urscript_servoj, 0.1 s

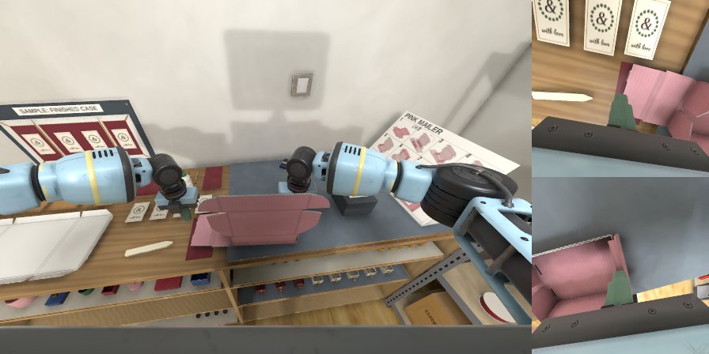R joints 91 23 -95 86 83 -81 -118, 486 -95 91, 0 1 -100, 2 -100 -1, 0. L joints 101 46 -111 96 89 -70 -124, 471 268 80, 0 0 -100, 10 -100 0, 0. Torso joints 510. Base. Head 0 41. Camera 104 0 584, 75 0 -66, 0 -100 0
servoj([1.5943, 0.4046, -1.6518, 1.4995, 1.4544, -1.4182, -2.0564]) # right
rq_move(255) # right
servoj([1.7714, 0.7948, -1.9422, 1.6755, 1.5571, -1.2266, -2.1645]) # left
rq_move(255) # left
set_torso([0.510])
set_base([0.000, 0.000, 0.0000])
set_head([-0.0017, 0.7201])

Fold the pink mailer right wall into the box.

servoj([1.5845, 0.4028, -1.6576, 1.4925, 1.4474, -1.4066, -2.0598]) # right
servoj([1.7131, 0.7814, -1.9674, 1.6261, 1.5239, -1.1592, -2.3417]) # left
